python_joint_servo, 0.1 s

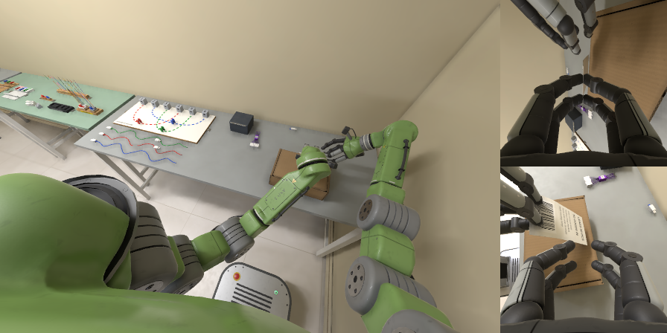R joints 11 34 38 30 86 -125 52, 674 -139 157, 11 66 -74, 99 -17 0, 23, tips 18 -20 147, 18 19 147, -18 20 147, -18 -19 147. L joints -37 2 41 81 3 -98 58, 612 -61 184, 77 -2 -64, -64 2 -77, 0, tips 19 4 145, 18 -7 145, -18 -6 146, -18 5 145. Torso joints 680. Base. Head 19 53. Camera 105 22 718, 57 19 -80, 32 -95 0
right.servo_j([0.186, 0.601, 0.671, 0.526, 1.506, -2.173, 0.904])
right.gripper.move(0.023)
right.move_thumb(0.018, -0.020, 0.147)
right.move_index(0.018, 0.019, 0.147)
right.move_middle(-0.018, 0.020, 0.147)
right.move_ring(-0.018, -0.019, 0.147)
left.servo_j([-0.641, 0.041, 0.724, 1.413, 0.057, -1.703, 1.020])
left.gripper.move(0.000)
left.move_thumb(0.019, 0.004, 0.145)
left.move_index(0.018, -0.007, 0.145)
left.move_middle(-0.018, -0.006, 0.146)
left.move_ring(-0.018, 0.005, 0.145)
torso.move(0.680)
base.move(0.000, 0.000, 0.000)
head.move(0.324, 0.929)

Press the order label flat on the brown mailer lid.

right.servo_j([0.186, 0.603, 0.669, 0.525, 1.506, -2.173, 0.903])
right.gripper.move(0.024)
right.move_index(0.018, 0.020, 0.147)
right.move_middle(-0.018, 0.021, 0.146)
right.move_ring(-0.018, -0.020, 0.147)
left.servo_j([-0.650, 0.016, 0.703, 1.418, 0.026, -1.665, 1.034])
left.move_thumb(0.019, -0.009, 0.138)
left.move_index(0.018, 0.016, 0.132)
left.move_middle(-0.018, 0.018, 0.132)
left.move_ring(-0.018, -0.014, 0.136)
